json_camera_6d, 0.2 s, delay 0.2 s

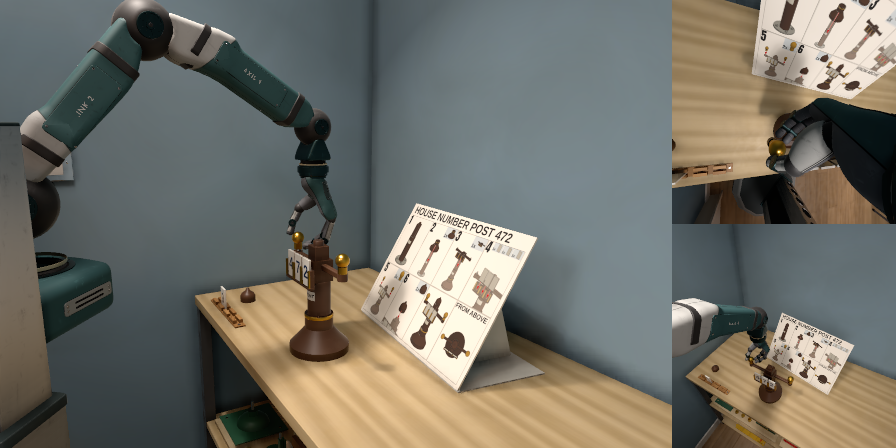R -77 27 1094, -59 76 27, 78 62 -4, 31, tips 15 24 124, 24 69 125, 7 70 125. Base. Camera 1278, 0 -98 -19
{"arm": {"position": [-0.077, 0.027, 1.094], "rotation": [0.202, -0.188, 0.961, 0.783, 0.621, -0.043], "gripper": 0.031, "thumb": [0.015, 0.024, 0.124], "index": [0.024, 0.069, 0.125], "middle": [0.007, 0.070, 0.125]}, "base": [0.000, 0.000, 0.000]}

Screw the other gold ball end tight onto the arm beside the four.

{"arm": {"position": [-0.079, 0.026, 1.097], "rotation": [-0.665, -0.141, 0.734, 0.597, 0.489, 0.636], "gripper": 0.030, "thumb": [0.015, 0.024, 0.125], "index": [0.023, 0.069, 0.125], "middle": [0.007, 0.070, 0.125]}, "base": [0.000, 0.000, 0.000]}
